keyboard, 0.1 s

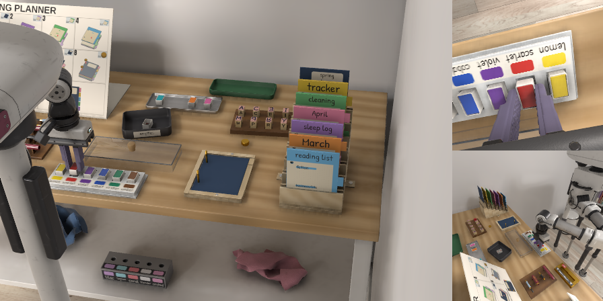R -405 936 1271, 0 100 0, -98 0 22, 19. Base. Camera 973, -2 58 81, 100 4 0

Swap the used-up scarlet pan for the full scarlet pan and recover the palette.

> f3 x10
